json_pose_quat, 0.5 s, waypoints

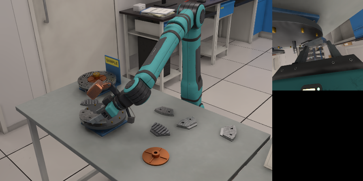R 711 -129 87, 28 -76 -59, 93 35 0, 62. Camera 1467 632 753, -72 -52 -46, -57 82 -4
{"arm": {"position": [0.711, -0.129, 0.087], "rotation": [0.372, 0.505, 0.734, -0.259], "gripper": 0.062}}

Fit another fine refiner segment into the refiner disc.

{"arm": {"position": [0.707, -0.131, 0.067], "rotation": [0.372, 0.505, 0.734, -0.260], "gripper": 0.051}}
